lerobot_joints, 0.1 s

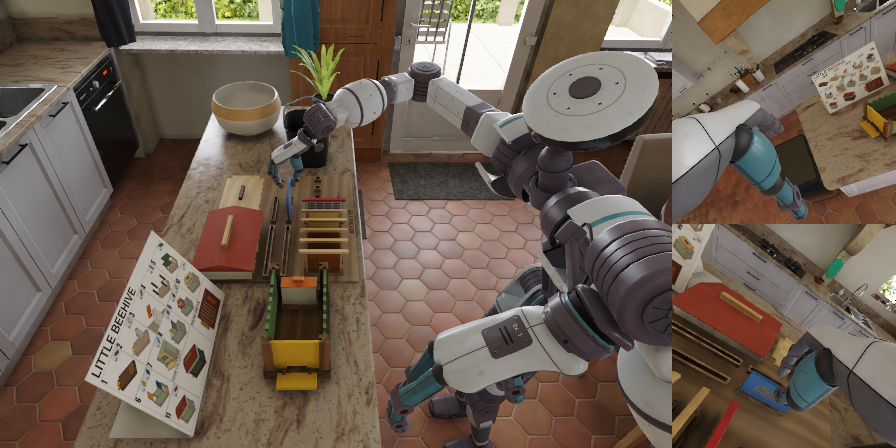R joints 116 77 -102 108 66 -59 46, 695 -463 1101, 0 0 -100, 99 -12 0, 19, tips 21 38 153, 30 77 155, 6 78 154. L joints 118 80 -50 102 88 -105 20, 526 544 1492, 0 0 -100, -100 0 0, 119, tips 21 14 152, 30 -130 154, 6 -130 154. Torso joints 522. Base. Camera 712 767 1986, -12 -74 -66, -99 14 2
{"right_j1.pos": 116.5, "right_j2.pos": 76.8, "right_j3.pos": -102.4, "right_j4.pos": 108.4, "right_j5.pos": 65.6, "right_j6.pos": -58.7, "right_j7.pos": 46.4, "right_grip.pos": 16, "right_thumb_x.pos": 21.2, "right_thumb_y.pos": 38.4, "right_thumb_z.pos": 153.2, "right_index_x.pos": 29.8, "right_index_y.pos": 77.4, "right_index_z.pos": 154.6, "right_middle_x.pos": 6.0, "right_middle_y.pos": 78.1, "right_middle_z.pos": 154.3, "left_j1.pos": 117.7, "left_j2.pos": 79.7, "left_j3.pos": -50.2, "left_j4.pos": 101.6, "left_j5.pos": 88.4, "left_j6.pos": -104.7, "left_j7.pos": 20.0, "left_grip.pos": 100, "left_thumb_x.pos": 21.4, "left_thumb_y.pos": 13.7, "left_thumb_z.pos": 151.9, "left_index_x.pos": 29.9, "left_index_y.pos": -129.6, "left_index_z.pos": 153.6, "left_middle_x.pos": 5.8, "left_middle_y.pos": -130.1, "left_middle_z.pos": 154.5, "t1.pos": 521.9, "forward.pos": 0.0, "left.pos": 0.0, "turn_left.pos": 0.0}

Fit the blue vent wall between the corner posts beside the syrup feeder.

{"right_j1.pos": 116.2, "right_j2.pos": 76.9, "right_j3.pos": -102.5, "right_j4.pos": 108.5, "right_j5.pos": 65.3, "right_j6.pos": -58.4, "right_j7.pos": 46.6, "right_grip.pos": 16, "right_thumb_x.pos": 21.1, "right_thumb_y.pos": 38.6, "right_thumb_z.pos": 153.3, "right_index_x.pos": 29.8, "right_index_y.pos": 77.6, "right_index_z.pos": 154.6, "right_middle_x.pos": 5.8, "right_middle_y.pos": 77.4, "right_middle_z.pos": 153.9, "left_j1.pos": 117.7, "left_j2.pos": 79.7, "left_j3.pos": -50.2, "left_j4.pos": 101.5, "left_j5.pos": 88.4, "left_j6.pos": -104.7, "left_j7.pos": 20.0, "left_grip.pos": 100, "left_thumb_x.pos": 21.4, "left_thumb_y.pos": 13.7, "left_thumb_z.pos": 151.9, "left_index_x.pos": 29.9, "left_index_y.pos": -129.6, "left_index_z.pos": 153.6, "left_middle_x.pos": 5.8, "left_middle_y.pos": -130.1, "left_middle_z.pos": 154.5, "t1.pos": 521.9, "forward.pos": 0.0, "left.pos": 0.0, "turn_left.pos": 0.0}
